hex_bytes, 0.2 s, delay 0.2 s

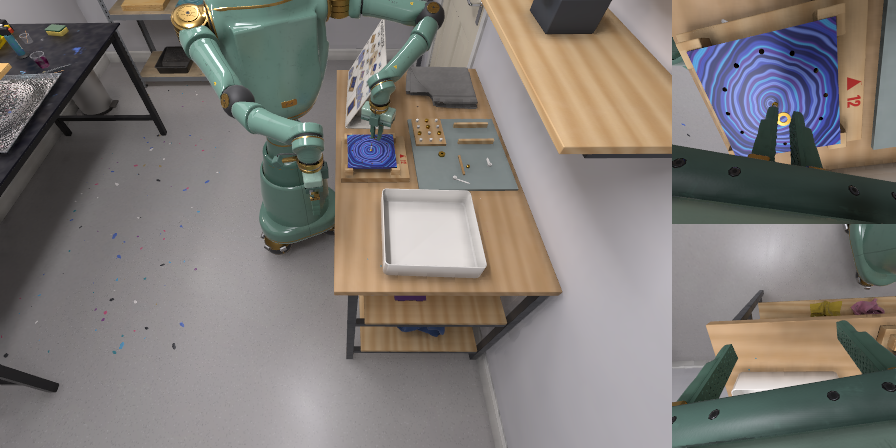R -77 784 659, 0 100 0, -17 0 99, 110. L 134 877 1020, 0 100 1, 91 1 -42, 14. Base. Camera 1797, -1 82 58, 100 2 0

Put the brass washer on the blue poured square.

8008008008008008000007F57F285A805801809E7D800800800
